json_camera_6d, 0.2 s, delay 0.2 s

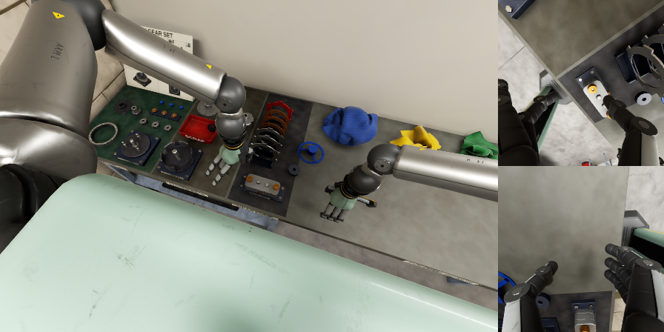R 305 142 720, 0 46 89, -32 84 -44, 73, tips 0 -46 145, 23 45 147, 0 45 147, -23 45 147. L -44 -1 694, 1 46 89, 84 -48 24, 69, tips 0 44 145, 23 -103 129, 0 -43 146, -23 -102 129. Base. Head 19 62. Camera 1638, 0 -47 -88
{"right": {"position": [0.305, 0.142, 0.720], "rotation": [0.947, 0.286, -0.149, -0.322, 0.838, -0.440], "gripper": 0.073, "thumb": [0.000, -0.046, 0.145], "index": [0.023, 0.045, 0.147], "middle": [0.000, 0.045, 0.147], "ring": [-0.023, 0.045, 0.147]}, "left": {"position": [-0.044, -0.001, 0.694], "rotation": [-0.541, -0.743, 0.394, 0.841, -0.482, 0.245], "gripper": 0.069, "thumb": [0.000, 0.044, 0.145], "index": [0.023, -0.103, 0.129], "middle": [0.000, -0.043, 0.146], "ring": [-0.023, -0.102, 0.129]}, "base": [0.000, 0.000, 0.000], "head": [0.331, 1.083]}

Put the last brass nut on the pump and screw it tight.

{"done": true}
